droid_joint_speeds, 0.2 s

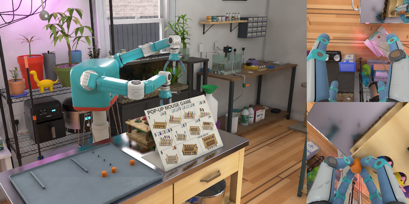R joints 76 37 -63 89 -98 94 18, 493 -123 1019, 3 2 -100, -68 -73 -3, 19, tips 0 -20 123, 16 0 123, 0 12 122, -16 0 123. L joints 107 29 -70 53 -78 106 -42, 541 94 1227, 0 0 -100, 0 -100 0, 126, tips 0 73 123, 73 0 123, 0 -73 123, -73 0 123. Torso joints 510. Base. Camera 601 -1956 1625, -10 95 -29, 100 10 -2

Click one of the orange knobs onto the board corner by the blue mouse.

[0.05, 0.21, 0.10, 0.21, 0.14, 0.12, 0.04, 0.79, 0.000, -0.026, 0.002, 0.034, 0.000, 0.001, 0.000, 0.038, 0.000, -0.034, 0.000, 0.001, 0.00, 0.01, 0.00, 0.03, 0.00, 0.00, 0.02, 0.00, 0.000, 0.000, 0.000, 0.000, 0.000, 0.000, 0.000, 0.000, 0.000, 0.000, 0.000, 0.000, 0.000, 0.000, 0.000, 0.00]
